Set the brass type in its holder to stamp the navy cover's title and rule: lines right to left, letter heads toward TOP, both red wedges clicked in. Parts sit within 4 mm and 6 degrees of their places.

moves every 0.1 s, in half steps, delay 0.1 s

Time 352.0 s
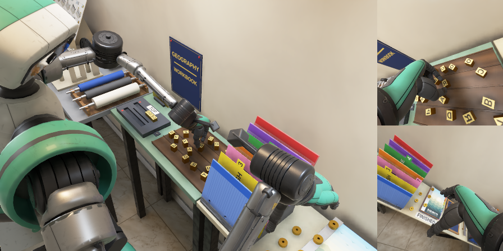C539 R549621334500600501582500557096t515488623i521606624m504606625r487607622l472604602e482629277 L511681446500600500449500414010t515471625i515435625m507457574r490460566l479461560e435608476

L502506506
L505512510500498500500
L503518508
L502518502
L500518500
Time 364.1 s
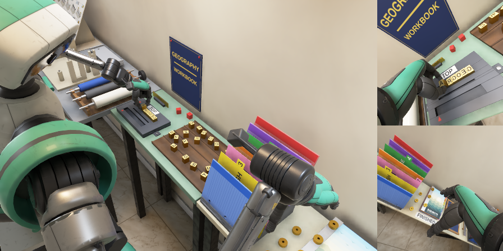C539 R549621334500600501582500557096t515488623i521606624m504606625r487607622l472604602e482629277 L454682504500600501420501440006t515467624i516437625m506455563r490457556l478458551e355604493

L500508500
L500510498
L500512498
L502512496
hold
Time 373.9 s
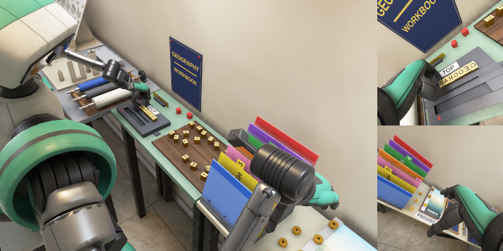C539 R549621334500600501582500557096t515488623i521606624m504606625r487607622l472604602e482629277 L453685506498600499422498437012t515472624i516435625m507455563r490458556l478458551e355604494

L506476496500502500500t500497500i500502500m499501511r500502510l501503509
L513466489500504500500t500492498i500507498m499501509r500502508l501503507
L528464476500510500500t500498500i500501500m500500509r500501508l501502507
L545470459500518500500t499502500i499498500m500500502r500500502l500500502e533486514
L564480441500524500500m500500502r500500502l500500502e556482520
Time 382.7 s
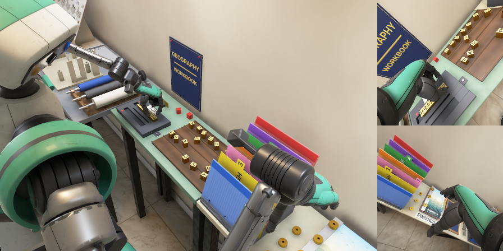C539 R549621334500600500582500557096t515488623i521606624m504606625r487607622l472604602e482629277 L467677484501600496404500473010t515471624i516435625m506457574r490460566l478461559e364601497

L571500395492542499500
L571500395492542499500e603488505
L571500393492544499500e610488496
L569498393494544500500e613492486
L571498393494544500500e613498478
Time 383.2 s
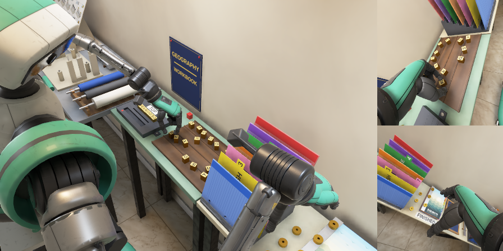C539 R549621334500600500582500557096t515488623i521606624m504606625r487607622l472604602e482629277 L486677454498599490401499515010t515471624i516435625m506457574r490460566l478461559e389599499

L571498393494542500500e612502468
L571502395494542500500e607514460
L571500395494542500500e603526453
L565506401494540500500e591538449
L556510416494536500500e579542448
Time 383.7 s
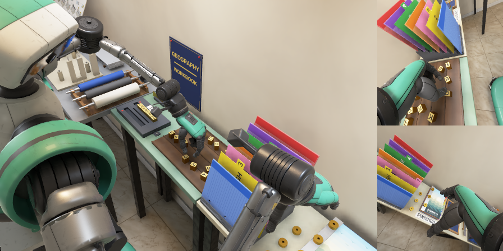C539 R549621334500600500582500557096t515488623i521606624m504606625r487607622l472604602e482629277 L504677427492599487413499550010t515471624i516435625m506457574r490460566l478461559e418601490

L542514437496526500500
L527516458498518500500
L514512477
L505506492500504500500
hold
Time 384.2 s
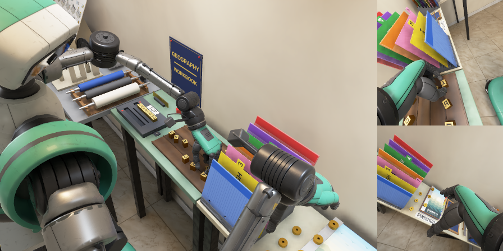C539 R549621334500600501582500557096t515488623i521606624m504606625r487607622l472604602e482629277 L512680414489598487424500565010t515471624i516435625m506457574r490460566l478461559e431609480

hold
hold
L506506496
L511512491500498500500
L509518491
L504520498
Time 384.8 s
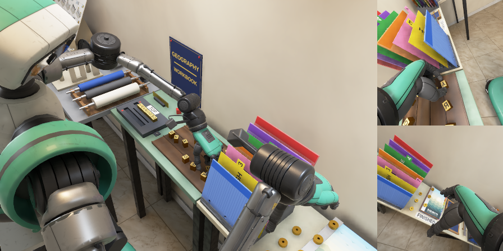C539 R549621334500600501582500557096t515488623i521606624m504606625r487607622l472604602e482629277 L513681414488598487424500565010t515471624i516435625m506457574r490460566l478461559e433611478

L500520500
L498516502t500498500i500501500
Lt500496500i500504500
L500502500t500496500
Lt500496500i500502500
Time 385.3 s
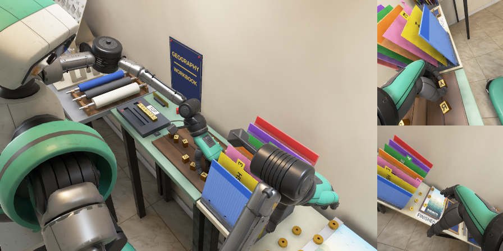C539 R549621334500600501582500557096t515488623i521606624m504606625r487607622l472604602e482629277 L513686413488598487423499564009t515470624i516435625m506457574r490460566l478461559e433613477

L500500500t500496499i500504499r500500499
Lt501491497i501509497m500500497r500500497l501500498
L500498500t501487495i502513495
L500490500t501487496m500500497r500500497l501500497
L500480500t501486496i502513496m500500497r500500497
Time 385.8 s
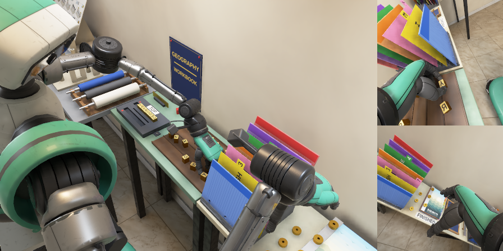C539 R549621334500600501582500557096t515488623i521606624m504606625r487607622l472604602e482629277 L514686413488598487423499564006t515468624i516438625m506457572r490460564l479461558e433613477

L496466504500502500500m500500497l501500497
L493456513500506500500m500500497r500500497
L480452531500516500500t501487496m500500497l500500498e477482522
L467458550498526500500m500500497r500499497l500500498e464492531
L449472576498540500500e452506535
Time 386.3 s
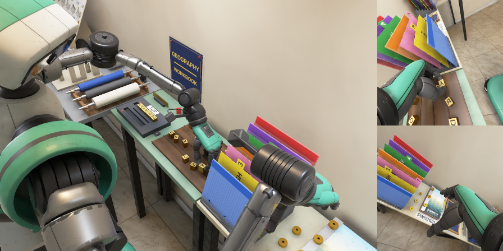C539 R549621334500600501582500557096t515488623i521606624m504606625r487607622l472604602e482629277 L511677417488599488428500570005t515468624i516438625m506457567r490460560l479461554e431610480

L437488595500550500500m500500497r500499497l500499498e448516536
L428494609500556500500e446516534
L424498614498560502500e456512527
L424500616498560502500m500499498r500499499l500499499e463506521
L424500616500560502500e469500516
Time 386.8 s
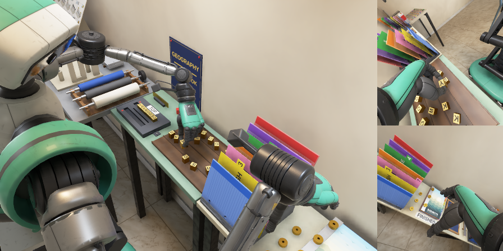C539 R549621334500600501582500557096t515488623i521606624m504606625r487607622l472604602e482629277 L494674442484599494465500594006t515468624i516438625m506456564r490459557l478460552e418612489

L422498616500560502500e473496514
L422500614500562502500m500499500r499499499l500499500e479496512
L422500616500562502500e481492509
L424500616500560502500e481490509
L422498616500560502500e481488509
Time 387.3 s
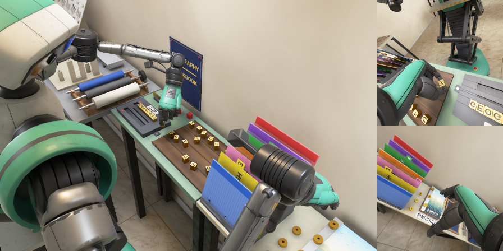C539 R549621334500600501582500557096t515488623i521606624m504606625r487607622l472604602e482629277 L477674468484599502511500599006t515468624i516438625m506455563r490458556l478458551e411611493

L422500616500560502500e479490510
L422498616500560502500e477488510
L422500616502560502500e473488510
L427506607502556502500e473490510
L435514595502550502500e474494508
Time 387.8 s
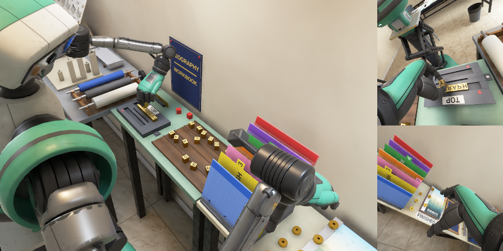C539 R549621334500600501582500557096t515488623i521606624m504606625r487607622l472604602e482629277 L456674500488599511563499578006t515468624i516438625m506455563r489458556l478458551e404608495

L449526572500538502500
L465532551500528502500
L482532527
L493524511502506502500
L498514502
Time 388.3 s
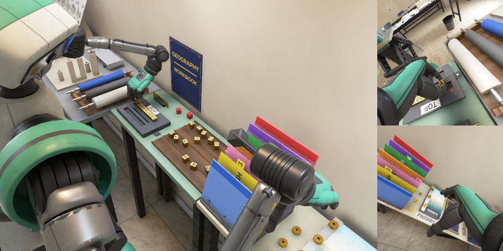C539 R549621334500600501582500557096t515488623i521606624m504606625r487607622l472604602e482629277 L447680514490599513580500560006t515468624i516438625m506455563r489458556l478458551e400609496

hold
hold
hold
L504502494
L507506489500498498500
L505508492
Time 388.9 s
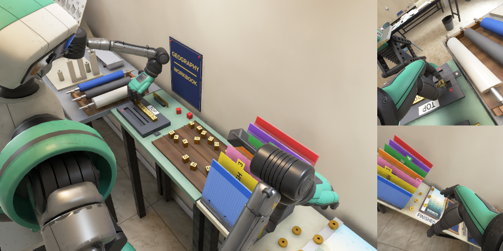C539 R549621334500600501582500557096t515488623i521606624m504606625r487607622l472604602e482629277 L447682514490598514580500560006t515468624i516438625m506455563r489458556l478458551e400610496

L502506496500498500500
L500508500
L500510500
L500512498
L502512496
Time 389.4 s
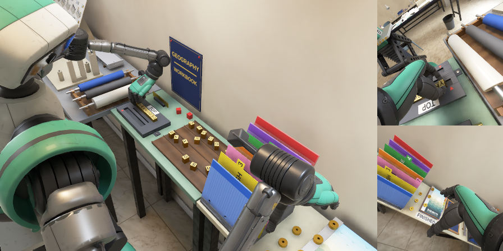C539 R549621334500600501582500557096t515488623i521606624m504606625r487607622l472604602e482629277 L448684513490599514580500561006t515468624i516438625m506455563r489458556l478458551e401611496

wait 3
Lt501490497i502510497
Lt500497499i500503499
Lt500501500i500499500
Lt500501500i500499500
Lt500502500i500498500
Lt500502500i500498500
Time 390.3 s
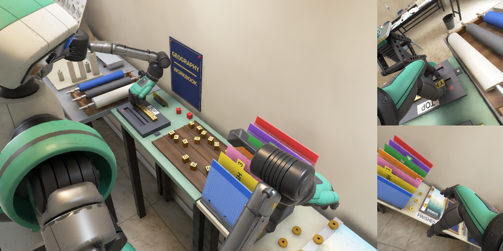C539 R549621334500600501582500557096t515488623i521606624m504606625r487607622l472604602e482629277 L448686513490599514580500561010t515470624i516436625m506455563r489458556l478458551e402612496

Lt500502500
Lt500502500m500500502r500501502l500500501
Lm500501506r500501504l501502503
L500492500i500499500m500502507l500501502
L500482498m500501509r501501508l501502507
L506468494t500496499i500504499
L513462485500498498500t500500501i499501500r500501505l501501505
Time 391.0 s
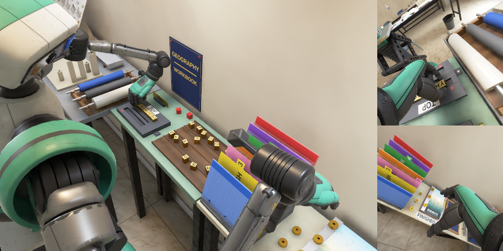C539 R549621334500600501582500557096t515488623i521606624m504606625r487607622l472604602e482629277 L448685513490599514580500560012t515472624i516433625m506457569r490459560l478459554e401611496

L528464466498498496500t500497500i500503500
L542472447496498496500t501492498i501507498m500500498r500500498l500500498e524488496
L561484428494498496500t500501500i499500500m500500501r500500501l500500501e541494489
L572494415492498495500i499498501m500500501r500500501l500500501e551504482
L577498404492498495500e554512476
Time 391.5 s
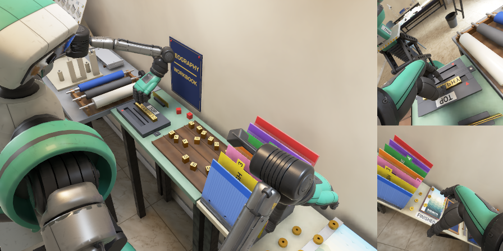C539 R548621334500600500582500557096t515488623i521606624m504606625r487607622l472604602e482629277 L457677502492599511579499562003t516466623i516439624m506456573r490460565l478461558e405609495

L577500402492496495500e558512472
L577502402491496493500e560512470
L578502406491498493500e560512466
L568510417491498493500e556514466
L555518430494498494500
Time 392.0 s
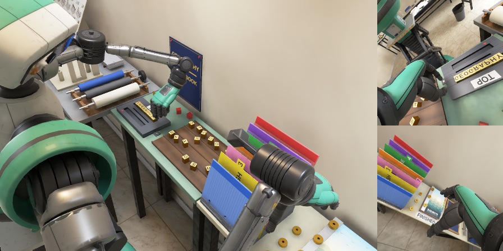C539 R549621334500600501582500557096t515488623i521606624m504606625r487607622l472604602e482629277 L477677478497600504577500563011t515472624i515435626m506456574r490460566l478461560e420612488

L539518451496498496500
L524514470
L511510487498500498500
hold
hold
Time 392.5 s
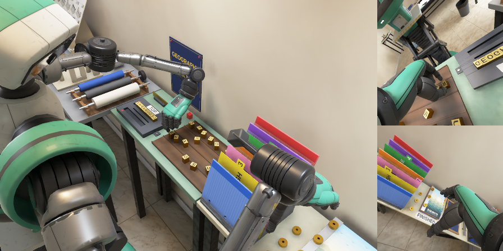C539 R549621334500600501582500557096t515488623i521606624m504606625r487607622l472604602e482629277 L486681466499600501577500564011t515472624i515435626m506456574r490460566l478461560e428615481

hold
L496502498
L494508496
L494514496
L498518500
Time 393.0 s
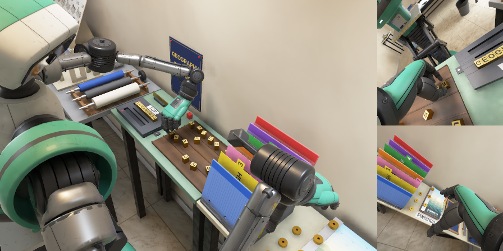C539 R549621334500600501582500557096t515488623i521606624m504606625r487607622l472604602e482629277 L485682466500600500577500564011t515472624i515435626m506456574r490460566l478461560e428615482

L500518500
L500516500
hold
hold
L500500500
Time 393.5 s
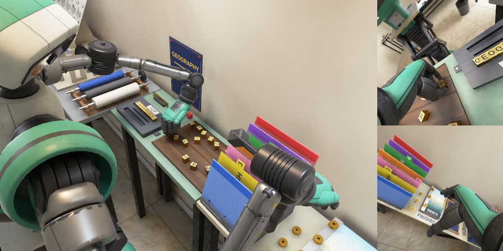C539 R549621334500600501582500557096t515488623i521606624m504606625r487607622l472604602e482629277 L485686466499600500577500564011t515472624i515435626m506456574r490460566l478461560e428617481

Lt500495500i501507500
hold
Lt500495500i501507499
hold
Lt501491497i502510496m500500498r500500498l501500498
Lt501486495i502515494m500500497r500500497
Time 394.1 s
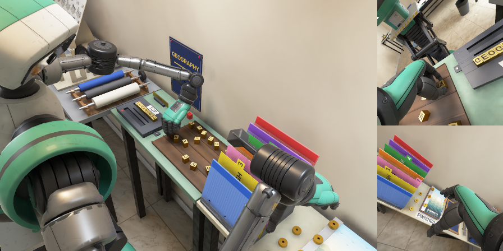C539 R549621334500600501582500557096t515488623i521606624m504606625r487607622l472604602e482629277 L485686466500600500577500564007t515470625i516439626m506456574r490460566l478461560e428617481

L500494500t501485495m500500497l501500497
L500484500m500500497r500500497l501500497
L496472500t502484496m500500497r500500497
L492460503i502514496m500500497r500500497l500500498
L479454512m500500497r500500497l500500498e476474524
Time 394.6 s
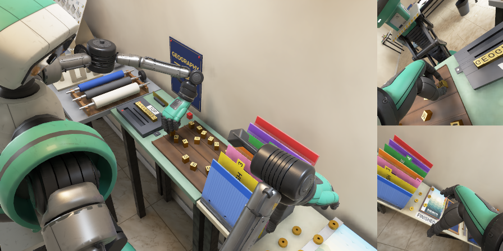C539 R549621334500600501582500557096t515488623i521606624m504606625r487607622l472604602e482629277 L485682466500600500577500564007t515469624i516440625m506456570r490460562l479461556e427616482

L462454523500502500500e460472533
L436466537i503515495m500500497r500499497l500499498e439478542
L413480548498504502500e419484548
L399496553498506502500t502486495m500500497r500499498l500499498
L401508553500506502500
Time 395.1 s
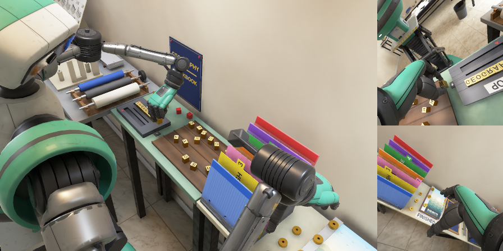C539 R549621334500600501582500557096t515488623i521606624m504606625r487607622l472604602e482629277 L470674474500600500578500562006t515469625i516439626m507456566r490459558l479460553e415611491

L419518544500506502500m500499498r500499499l500499499
L440530532
L463534519
L485528509m500500499r499499499l500499499
L496518502
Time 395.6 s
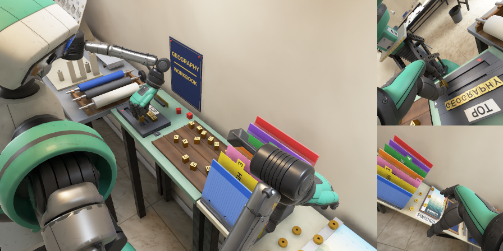C539 R549621334500600501582500557096t515488623i521606624m504606625r487607622l472604602e482629277 L454680482499600500580501560007t515469624i517439626m507455563r490458557l478459552e398612497

hold
hold
hold
L504500496502494500500
L505502492502490500500
L503504492
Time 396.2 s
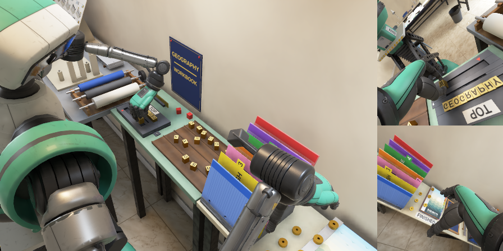C539 R549621334500600501582500557096t515488623i521606624m504606625r487607622l472604602e482629277 L454682483499600500580501560007t515469624i517439626m507455563r490458556l478458551e398613496

L502504496500496500500
L500508498
L500510500e502496500
L500512498
L502510498
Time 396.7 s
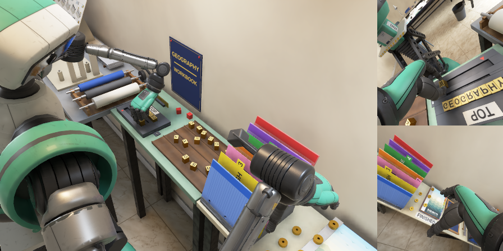C539 R549621334500600501582500557096t515488623i521606624m504606625r487607622l472604602e482629277 L455684481499600501577500564007t515469624i517439626m507455563r490458556l478458551e399613496

L502508496
hold
Lt503485496i501515495r500499500
hold
hold
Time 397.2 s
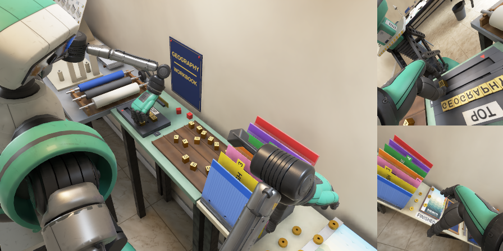C539 R549621334500600501582500557096t515488623i521606624m504606625r487607622l472604602e482629277 L455686481499600501577501564007t515469624i517439626m507455563r490458556l478458551e399613496

Lt501492498i501507498
Lt499500500i501500500r500501500
Lt500501500i501499500
Lt500501500i500498500
L500500500t500502500i500498500
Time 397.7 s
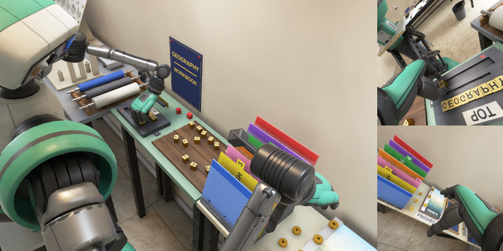C539 R549621334500600501582500557096t515488623i521606624m504606625r487607622l472604602e482629277 L455685481499600501577500564009t516471625i516438626m507455563r490458556l478458551e399613496

Lt500502500i500497500
Lt500504500i500495500m500501504r500500503l500502503
Lt499502500i499496500m500502507r500501504l500501503
Lm500502508r500503505l501502506
Li499500500m500500506r500501506l501500504
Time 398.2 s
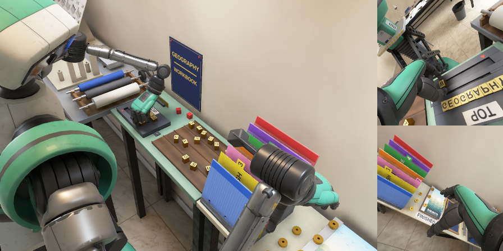C539 R549621334500600501582500557096t515488623i521606624m504606625r487607622l472604602e482629277 L455686481499600501577500564015t515474625i516433626m507456566r490458559l478459553e399613496

L500494500t500499500m500499504l500500503
L500486500m500500502r500499503l500500502
L504476500500496500500t500498500i500502499m500500502r500500502l501501503
L510466495502486500500r500500502
L519464491502470502500
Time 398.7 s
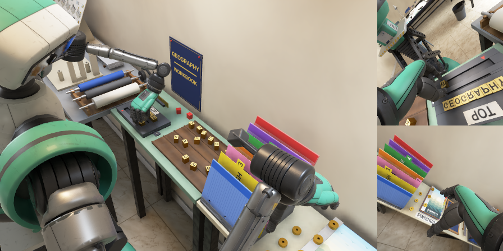C539 R549621334500600501582500557096t515488623i521606624m504606625r487607622l472604602e482629277 L456683481499600501576500565013t515473625i515433626m507457573r490460565l478460558e399613496

L531470484504450504500i500501500
L545482479504428506500m499500501
L556492472504412506500e502498500
L564498471502400506500e496500500
L566500469503396508500e488502501
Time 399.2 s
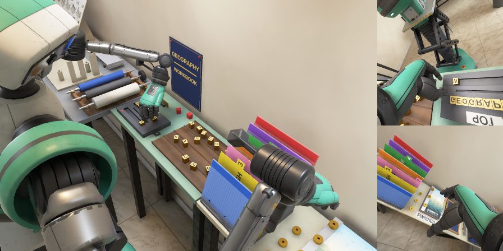C539 R549621334500600501582500557096t515488623i521606624m504606625r487607622l472604602e482629277 L464677476494600503537500593012t515472625i515434625m506457574r490460566l479461560e400612496

L566502469501394508500e482504503
L564502469499394508500e478500506
L564500471498394506500e474496506
L564500473496394506500e476490506
L562500472496398504500e482486505
